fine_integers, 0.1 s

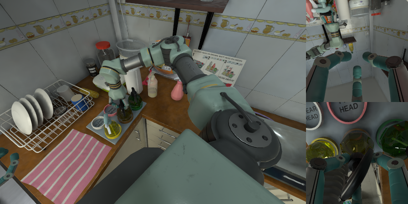R 526 -224 141, 0 -1 -100, -42 -91 1, 34, tips 0 -24 146, 22 13 146, -22 13 146. L 474 197 298, 50 -87 0, 80 46 -38, 26, tips 0 21 146, 18 -11 147, -18 -10 146. Base. Head -44 49. Camera 81 -53 672, 48 -46 -75, -69 -72 0
52564,-22379,14147,30601,-6685,-25,3386,0,-2358,14600,2211,1341,14580,-2197,1264,14613,47420,19719,29830,5455,15944,-11104,2593,0,2119,14621,1776,-1058,14654,-1846,-1008,14643,0,0,0,-7617,8501

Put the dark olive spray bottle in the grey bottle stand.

52590,-22403,13929,30593,-6688,-34,3847,0,-2658,14600,2511,1441,14580,-2325,1327,14597,47434,19692,29832,5452,15947,-11107,2611,0,2127,14621,1750,-1117,14674,-1938,-963,14634,9,13,0,-7611,8501
